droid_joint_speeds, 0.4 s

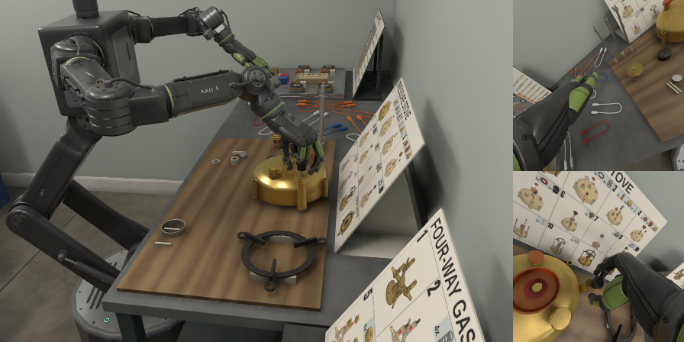R joints 79 62 -81 91 55 -67 56, 577 -390 132, 0 0 -100, 93 -36 0, 38, tips 14 21 124, 24 74 126, 6 73 125, -10 41 60, -22 40 54. L joints 82 50 -75 126 60 -85 64, 440 138 185, -5 1 -100, -98 19 5, 29, tips 55 -104 74, 27 -143 97, 5 -153 102, -17 -145 97, -40 -123 85. Torso joints 381. Base. Camera 492 -1297 601, -2 89 -46, 100 -1 -5

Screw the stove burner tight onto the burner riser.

[0.03, 0.00, 0.02, 0.01, 0.03, -0.05, -0.02, 0.61, 0.000, 0.000, 0.000, 0.000, -0.002, 0.000, 0.000, 0.000, 0.000, 0.000, 0.000, 0.003, -0.002, 0.000, 0.003, 0.00, 0.00, 0.00, 0.00, 0.00, 0.00, 0.00, 0.70, 0.000, 0.000, 0.000, 0.000, 0.000, 0.000, 0.000, 0.000, 0.000, 0.000, 0.000, 0.000, 0.000, 0.000, 0.000, 0.000, 0.000, 0.000, 0.000]
